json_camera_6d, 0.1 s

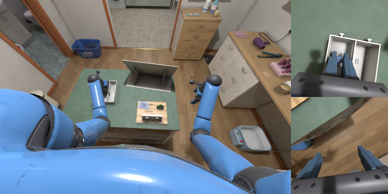R 366 -1 790, -6 39 92, 39 -84 38, 94. L -350 -96 931, -1 10 99, 100 -3 1, 17. Base. Camera 790, 0 -52 -85
{"right": {"position": [0.366, -0.001, 0.790], "rotation": [-0.919, -0.382, 0.101, 0.390, -0.838, 0.381], "gripper": 0.094}, "left": {"position": [-0.350, -0.096, 0.931], "rotation": [-0.033, -0.994, 0.100, 0.999, -0.032, 0.012], "gripper": 0.017}, "base": [0.000, 0.000, 0.000]}

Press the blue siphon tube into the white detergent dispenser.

{"right": {"position": [0.365, -0.002, 0.791], "rotation": [-0.919, -0.381, 0.101, 0.390, -0.838, 0.382], "gripper": 0.094}, "left": {"position": [-0.350, -0.096, 0.932], "rotation": [-0.033, -0.995, 0.099, 0.999, -0.032, 0.012], "gripper": 0.032}, "base": [0.000, 0.000, 0.000]}
